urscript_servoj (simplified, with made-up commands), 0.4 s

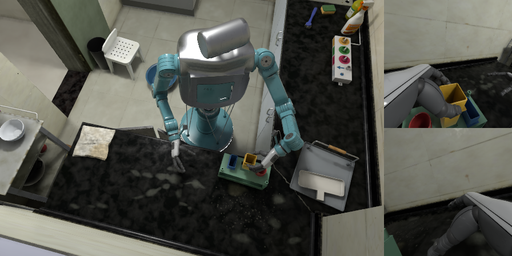R joints -6 16 -7 124 8 -31 68, 492 -174 135, 58 66 -47, 81 -55 23, 96, tips 15 -12 123, 21 106 124, 4 106 125. L joints 46 28 -15 94 76 -80 21, 539 135 239, -27 -67 -69, -93 38 -1, 46, tips 15 -13 125, 21 -75 126, 4 -75 125. Torso joints 287. Base. Camera 884 -172 1449, -41 2 -91, 8 100 -1
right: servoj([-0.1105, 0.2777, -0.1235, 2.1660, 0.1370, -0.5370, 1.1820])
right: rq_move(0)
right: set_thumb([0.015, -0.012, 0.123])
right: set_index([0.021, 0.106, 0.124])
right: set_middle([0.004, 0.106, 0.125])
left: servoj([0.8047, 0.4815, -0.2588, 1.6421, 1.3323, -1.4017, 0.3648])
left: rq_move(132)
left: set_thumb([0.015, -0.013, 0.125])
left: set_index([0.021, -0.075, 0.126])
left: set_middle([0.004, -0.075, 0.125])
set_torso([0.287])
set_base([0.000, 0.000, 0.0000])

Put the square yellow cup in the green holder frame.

left: servoj([0.7289, 0.4658, -0.2559, 1.6015, 1.3264, -1.3357, 0.2831])
left: rq_move(171)
left: set_thumb([0.015, -0.027, 0.123])
left: set_index([0.020, -0.066, 0.124])
left: set_middle([0.004, -0.070, 0.124])
set_base([0.000, 0.000, -0.0001])
